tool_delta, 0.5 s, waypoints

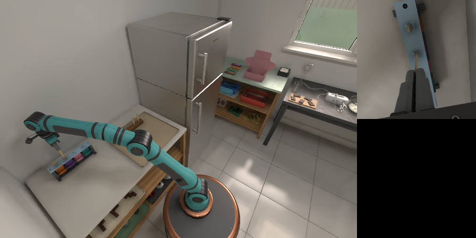R -749 829 648, 0 100 -1, -82 1 58, 2. Base. Camera 1835, 0 67 74, 100 0 0

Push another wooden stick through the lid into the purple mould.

R499500546499498500498 B500500500
